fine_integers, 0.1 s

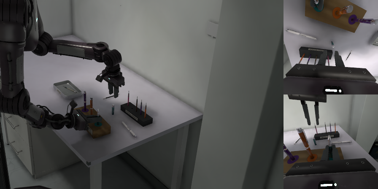R 374 30 75, 92 33 -21, 34 -94 0, 9. L 461 138 142, 8 21 -98, -54 83 13, 25. Base. Camera 204 -1387 998, 22 85 -48, 97 -22 6
37413,3009,7455,-22527,-3927,-18212,949,46097,13800,14179,-8407,28720,2656,2541,0,0,0

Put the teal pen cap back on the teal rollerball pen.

37416,3003,7455,-22527,-3931,-18218,10,46671,15939,11400,-12885,27348,1584,2541,-8,-21,4
